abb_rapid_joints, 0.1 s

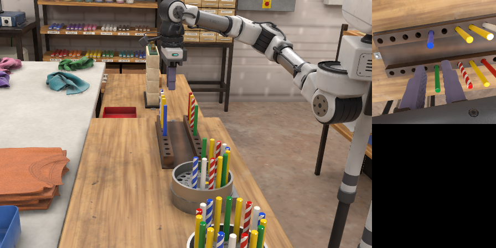R joints 58 108 -74 96 -70 104 19, 724 -63 206, 0 -1 -100, 39 -92 0, 22. Torso joints 576. Base. Camera 463 1104 555, 16 -91 -37, -98 -19 4
MoveAbsJ [58.5,107.8,-74.0,96.0,-70.2,103.7,19.3], vmax, fine, tool0;
g_MoveTo 22.4;
Set_torso [575.6];
Set_base [0.0,0.0,0.0];

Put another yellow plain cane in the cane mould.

MoveAbsJ [59.0,105.6,-76.2,91.1,-74.1,103.3,10.0], vmax, fine, tool0;
Set_base [0.1,-0.1,0.0];
